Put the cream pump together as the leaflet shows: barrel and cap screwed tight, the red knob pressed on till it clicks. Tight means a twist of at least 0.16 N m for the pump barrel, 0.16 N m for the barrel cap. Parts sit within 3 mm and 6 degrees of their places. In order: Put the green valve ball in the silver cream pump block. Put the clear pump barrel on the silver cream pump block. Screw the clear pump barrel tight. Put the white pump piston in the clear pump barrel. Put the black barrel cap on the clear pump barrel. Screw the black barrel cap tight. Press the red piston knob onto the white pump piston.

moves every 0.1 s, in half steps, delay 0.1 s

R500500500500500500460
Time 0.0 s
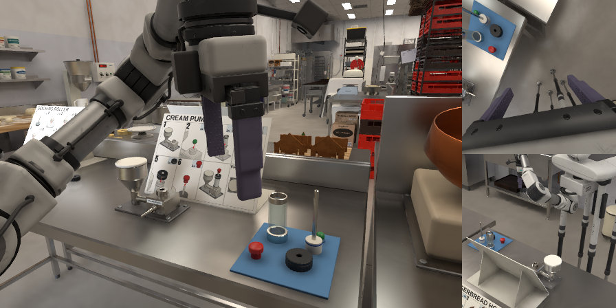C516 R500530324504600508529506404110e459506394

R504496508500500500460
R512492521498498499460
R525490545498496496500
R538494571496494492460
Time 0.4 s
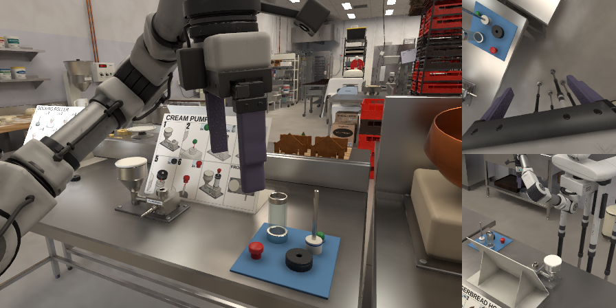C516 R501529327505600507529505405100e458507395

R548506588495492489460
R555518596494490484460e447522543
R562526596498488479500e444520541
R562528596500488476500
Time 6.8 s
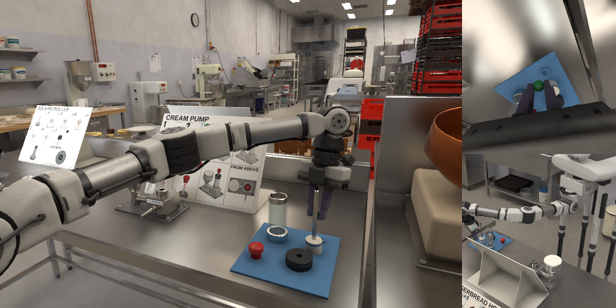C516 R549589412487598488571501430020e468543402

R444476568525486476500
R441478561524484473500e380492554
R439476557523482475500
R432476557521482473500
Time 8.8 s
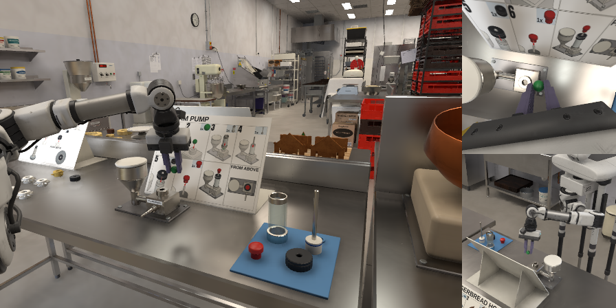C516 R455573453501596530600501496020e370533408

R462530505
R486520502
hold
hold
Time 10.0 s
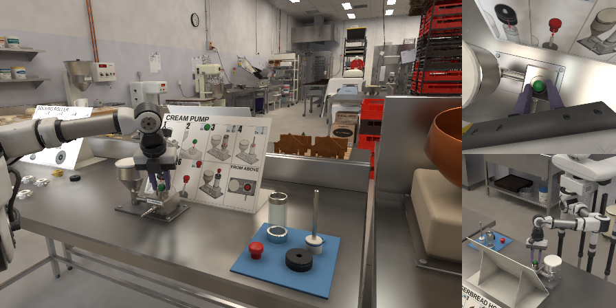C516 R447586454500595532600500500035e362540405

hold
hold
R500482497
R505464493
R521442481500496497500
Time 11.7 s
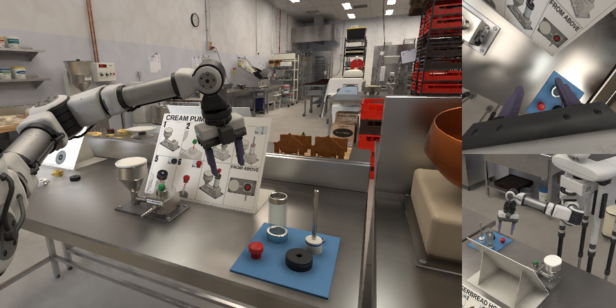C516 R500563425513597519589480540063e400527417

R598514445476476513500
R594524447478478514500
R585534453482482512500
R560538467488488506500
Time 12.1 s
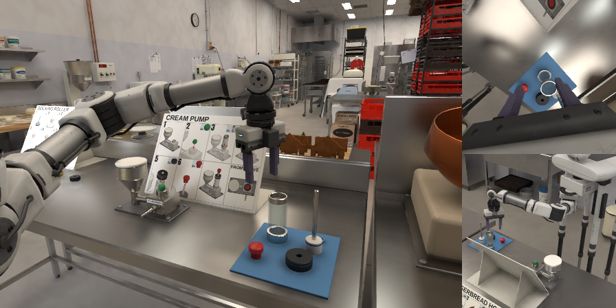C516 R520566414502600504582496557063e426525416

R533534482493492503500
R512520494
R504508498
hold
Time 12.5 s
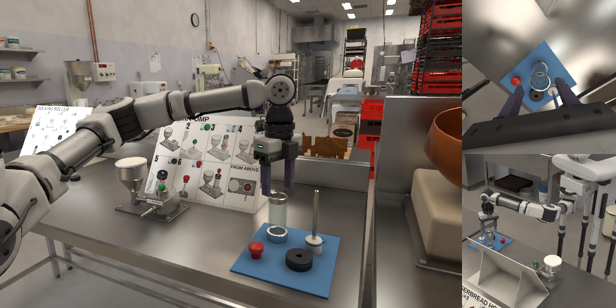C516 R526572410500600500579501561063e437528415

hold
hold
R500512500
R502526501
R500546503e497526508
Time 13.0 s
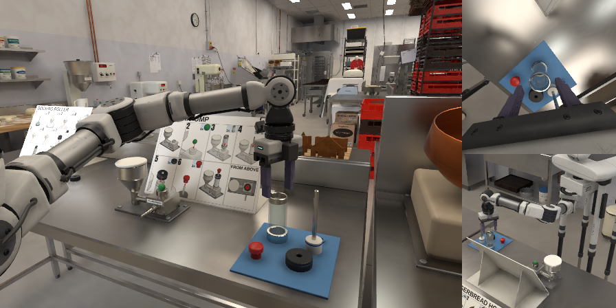C516 R526574410500600500580500561063e437528415

R500556503e496534509
R500552503
R502536501
R500520500
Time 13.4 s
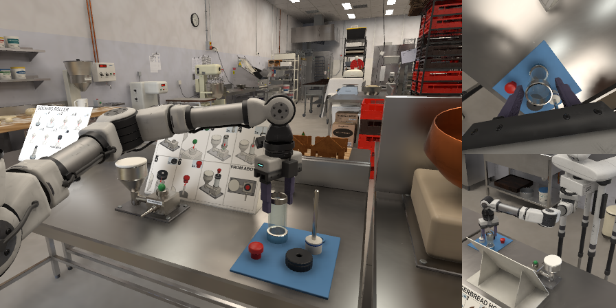C516 R527583411500600500580500561063e436534417

hold
hold
R500498500501500498494
hold
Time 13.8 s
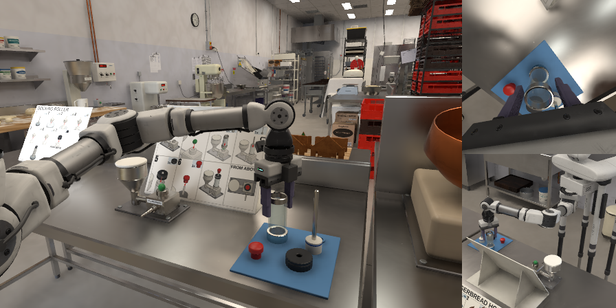C516 R527585411500600500580500561063e436535417

R500500500500500500500
hold
hold
R500500500500500500494
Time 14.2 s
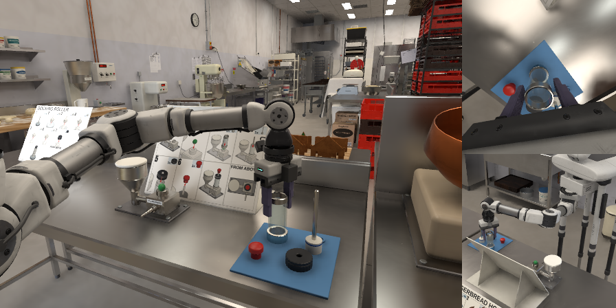C516 R527585411500600500580500561057e436535417

hold
R500500500500500500494
hold
R500500500500500500494
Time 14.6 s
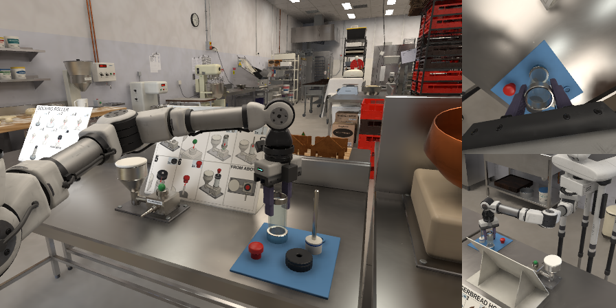C516 R527585411500600500580500561045e436535417

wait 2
R500498500
R500490500500500500494
R500478500
R500464500
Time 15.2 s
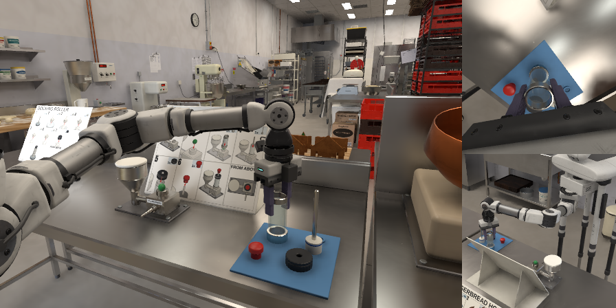C516 R527585411500600500580500561044e436535417

R500454500
R500458500
R500470500
R500484500
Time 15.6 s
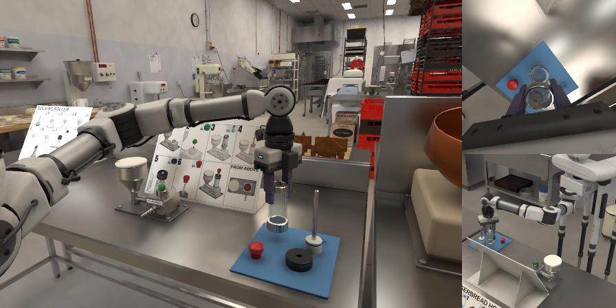C516 R527577411500600500580500561044e437531416

hold
hold
hold
R490486503
R477472511500496500500
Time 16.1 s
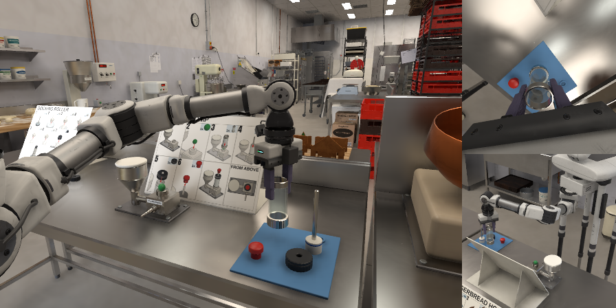C516 R527575411500600500580500561044e437530416

R455456525500490500500
R436450535500484500500
R419448545500478500500
R412450548500474500500
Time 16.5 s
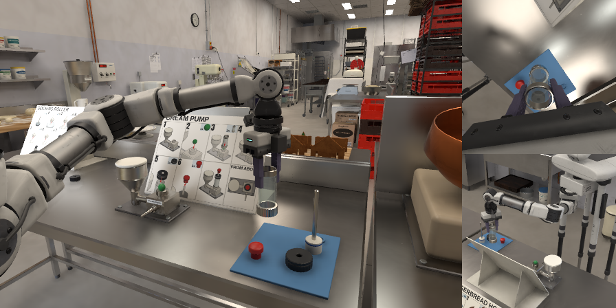C516 R519568415500600500576500565044e429526416

R407454551500474500500e417486502
R404460552499474502500
R403466553499472502500
R403470553499472502500
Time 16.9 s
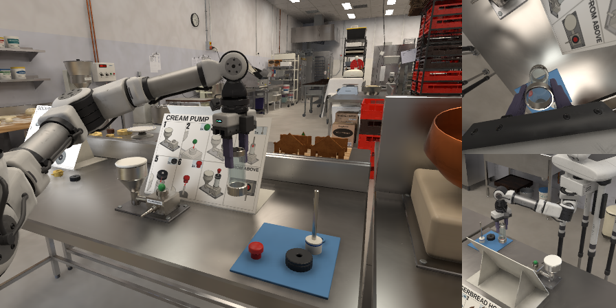C516 R500558425501600500563499578044e412523416

R403476553500472500500
R400482554500472500500
R400490554500472500500
R400494554500472500500e427510485
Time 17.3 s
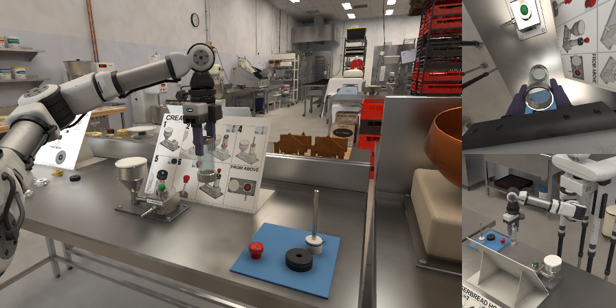C516 R480554436501600500546500589044e395521414

R400504554500472500500e434512485
R402512555499474502500
R407524551499476502500
R419530545500480500500e446506479
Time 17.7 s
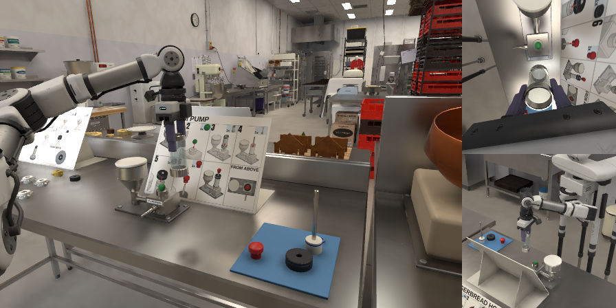C516 R460554447501600499528500596044e381523410

R442534533500488500500e459494478
R466528520502494501500e476492485
R485516507e490498493
R496506502e497500498
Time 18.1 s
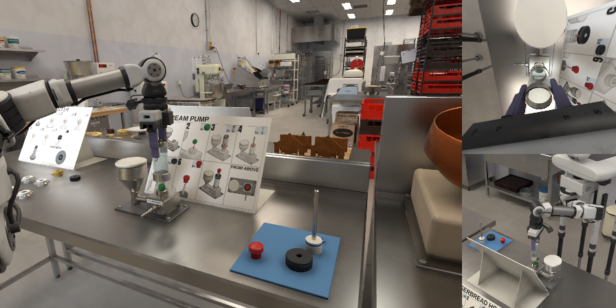C516 R447561454501600499519500598044e373523406

hold
hold
hold
R500512500
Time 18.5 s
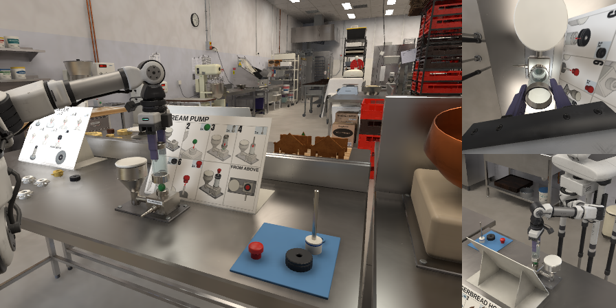C516 R447561454500600500518500598044e372523406

R500526500
R500534500
R500534500
R501528498
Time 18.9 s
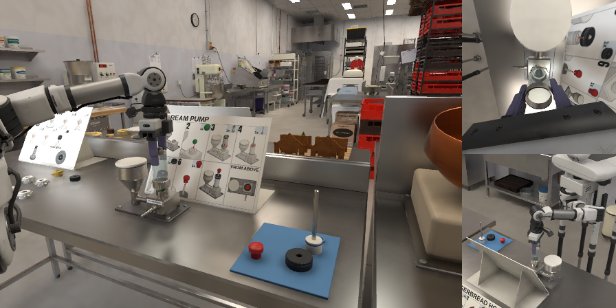C516 R447567455500600500518500598044e371525406

R500520500500506500500
R500510500500546500500
R500504500500588500500
R500504500500614500500
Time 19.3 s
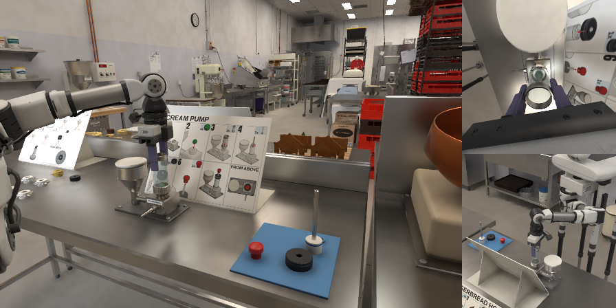C516 R447570454500600500537500593044e371527407

R500504500500618500500e499506502
R500502500500620500500
R500502500500620500500
R500502500500618500500e498500499
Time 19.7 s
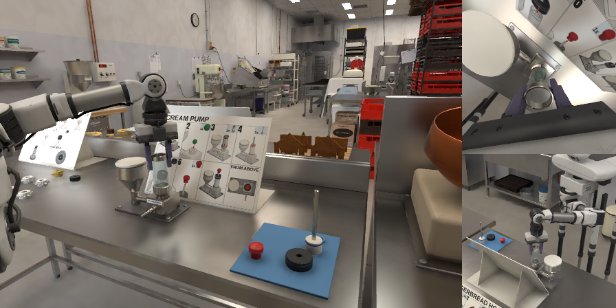C516 R447570454500600500593500536044e371529408

R500502500500618500500e499486494
R500502500500618500500
R500502500500620500500
R500502500500620500500e498498499
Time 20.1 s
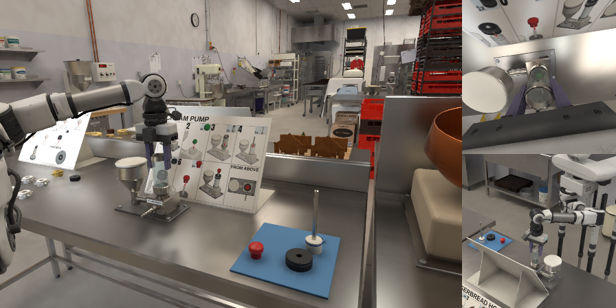C516 R447570454500600500590500456044e371529407

R500502500500618500500
R500502500500618500500
R500502500500618500500e500500500
R500502500500618500500e498490496
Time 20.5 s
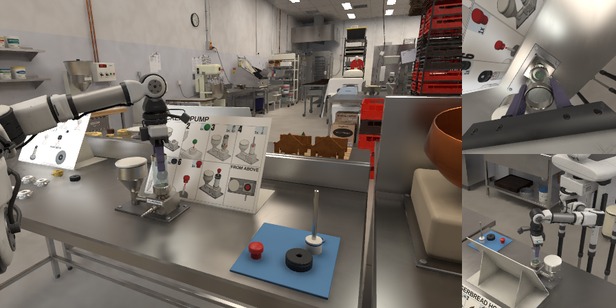C516 R447570454500600500528500404044e371531408

R500502500500618500500
R500502500500620500500e499510502
R500502500500620500500e500494497
R500502500500618500500
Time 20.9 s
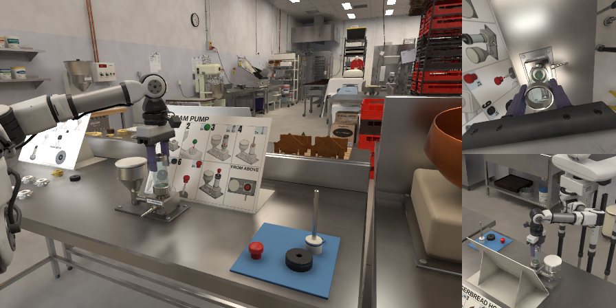C516 R447570454500600500448500415044e371530408

R500502500500618500500
R500502500500618500500e498496499
R500502500500620500500
R500502500500620500500
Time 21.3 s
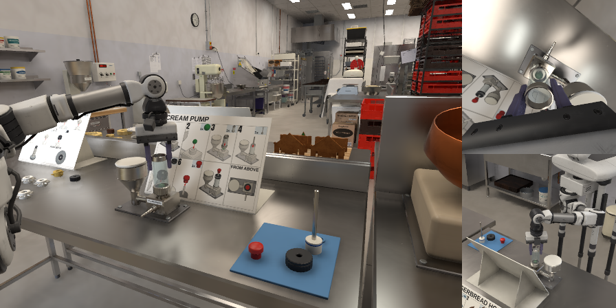C516 R447570454500600500400500491044e371530408

R500500500500612500500
R500500500500572500500
R500500500500530500500
hold
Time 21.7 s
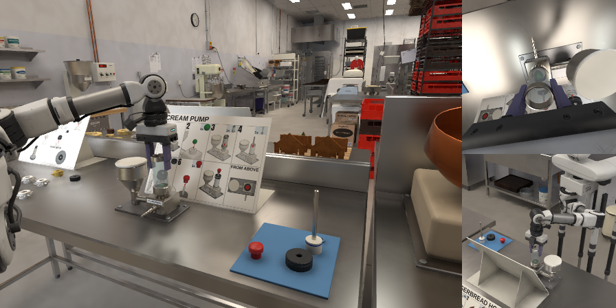C516 R447570454500600500409500542044e371533408

hold
R500502500500500500514
R500502500500500500511
hold
hold
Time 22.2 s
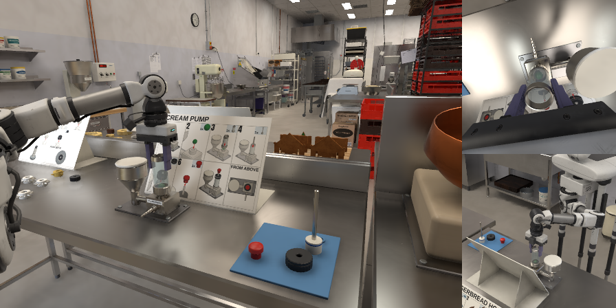C516 R447571454500600500410500543054e371533409

R500500500500492500500e500490497
R500500500500454500500
R500498500500410500500
R500500500500386500500
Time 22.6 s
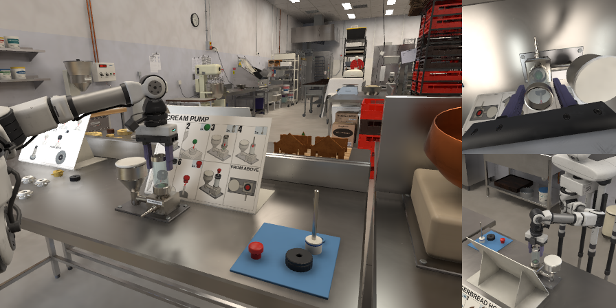C516 R447571454500600500403500524055e371531408

R500500500500382500500
R500500500500382500500
R500500500500382500500
R500500500501382498500
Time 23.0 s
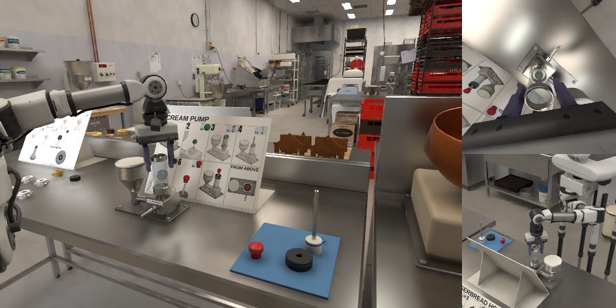C516 R447571454500600500417500445055e371526407

R500500500500382500500
R500500500500382500500
R500498500500382500500e501490496
R500500500501382498500
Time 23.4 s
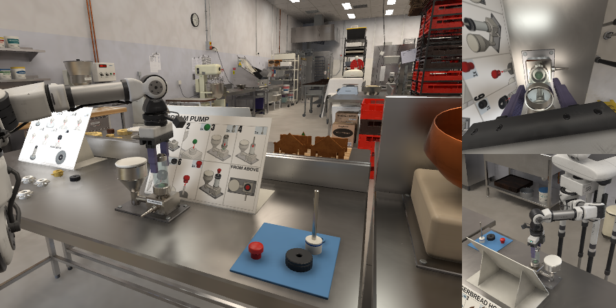C516 R447571454500600500484500401055e371521405

R500500500500382500500e500496497
R500500500500382500500e499504502
R500500500500382500500
R500500500500380500500e500500500
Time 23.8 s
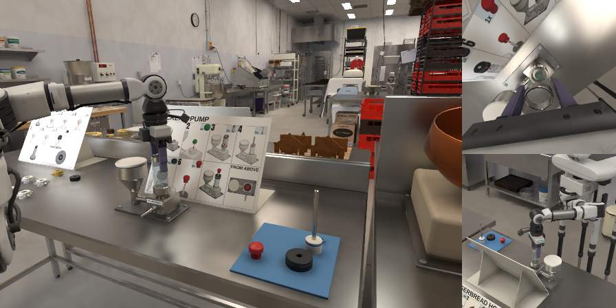C516 R447571454500600500562500421055e371520404

R500498500500380500500e500502500
R500500500500382500500
R500500500500382500500e500500500
R500500500500382500500e500500500
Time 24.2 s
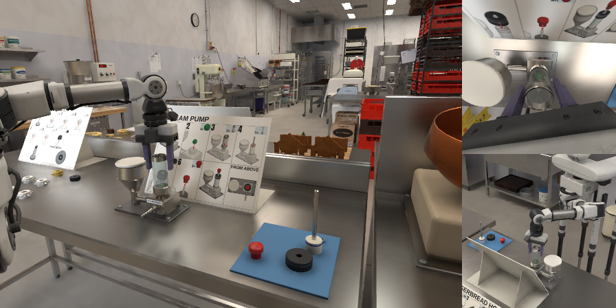C516 R447571454500600500600500493055e371520404

R500502500500382500500e498510503
R500500500500382500500e500500500
R500500500500382500500e501494498
R500500500500382500500e500502500
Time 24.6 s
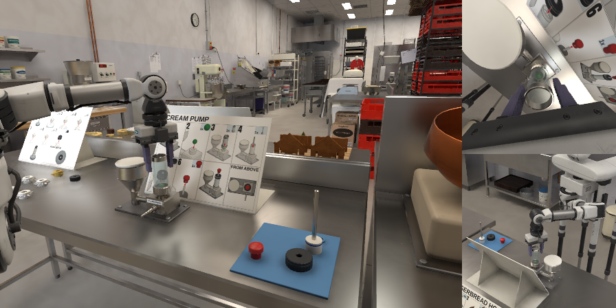C516 R447571454500600500565500576055e371520404

R500500500500388500500e500500500
R500500500500426500500
R500498500
hold
